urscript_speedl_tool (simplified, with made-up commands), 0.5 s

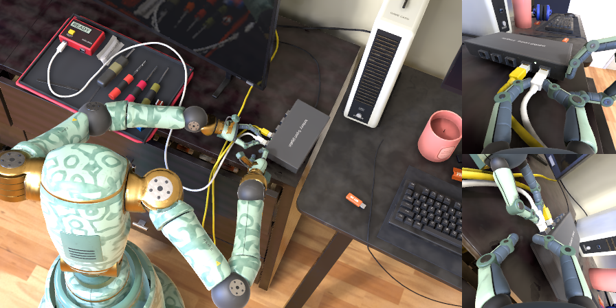R 169 1679 973, 18 39 90, 60 -77 21, 17, tips 0 -30 97, 0 -2 92. L 161 1687 1011, 95 27 -15, -16 1 -99, 7, tips 0 7 95, 0 -11 97. Camera 1714, 5 87 50, 100 -5 0

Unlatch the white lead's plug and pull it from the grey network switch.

right: speedl(in_tool([0.001, 0.024, 0.055, -0.02, -0.02, 0.00]), a=5)
right: rq_move(189)
right: set_thumb([0.000, 0.000, 0.000])
right: set_index([0.000, 0.000, 0.000])
left: speedl(in_tool([0.000, -0.001, 0.000, 0.00, 0.00, 0.00]), a=5)
left: rq_move(255)
left: set_thumb([0.000, 0.000, 0.000])
left: set_index([0.000, 0.000, 0.000])
